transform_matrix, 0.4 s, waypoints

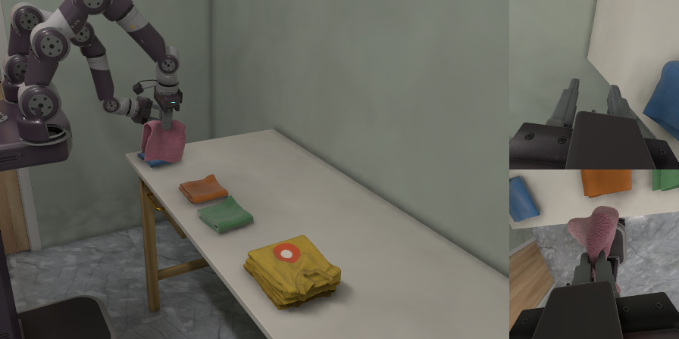R 423 -166 1063, 0 25 -97, 2 -97 -25, 10. L 546 182 962, 94 -2 -35, -35 -1 -94, 43. Base. Camera -102 -1688 1648, 44 79 -42, 88 -48 3
right matrix: 1.000 0.021 0.002 0.423 0.020 -0.969 0.247 -0.166 0.007 -0.247 -0.969 1.063; gripper: 0.010
left matrix: -0.017 -0.346 0.938 0.546 -1.000 -0.014 -0.023 0.182 0.021 -0.938 -0.346 0.962; gripper: 0.043
base: 0.000 0.000 0.000

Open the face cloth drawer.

right matrix: 1.000 0.021 0.001 0.424 0.020 -0.968 0.248 -0.165 0.006 -0.248 -0.969 1.063; gripper: 0.006
left matrix: -0.017 -0.347 0.938 0.547 -1.000 -0.013 -0.023 0.182 0.020 -0.938 -0.346 0.962
base: -0.105 -0.061 -0.002
